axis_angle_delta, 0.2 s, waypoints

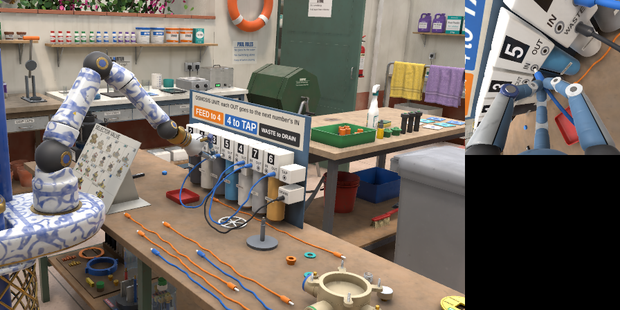R 684 -1 214, 85 6 -52, -52 -3 -86, 2, tips 0 -7 145, 9 4 147, -10 4 147. Base. Camera -475 -1553 741, 61 75 -26, 78 -62 4

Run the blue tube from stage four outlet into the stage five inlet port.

position: 0.7 0.0 0.0; gripper: 0.0; thumb: 0.0 0.2 -0.1; index: -0.7 -0.2 -0.4; middle: 0.8 -0.3 -0.4
